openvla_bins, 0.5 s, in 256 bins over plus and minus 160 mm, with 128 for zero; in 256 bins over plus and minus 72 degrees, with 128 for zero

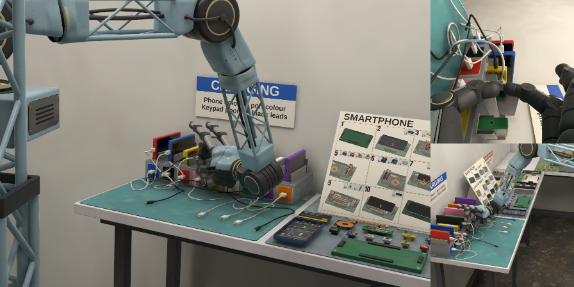R -46 41 1773, -61 -16 77, 10 -99 -14, 4, tips 0 -16 159, 30 95 176, 0 12 162, -30 95 176. Camera 495, 5 -98 -20

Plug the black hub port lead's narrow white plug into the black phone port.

128 129 129 128 128 128 0 128 128 128 128 128 128 128 128 128 128 128 128
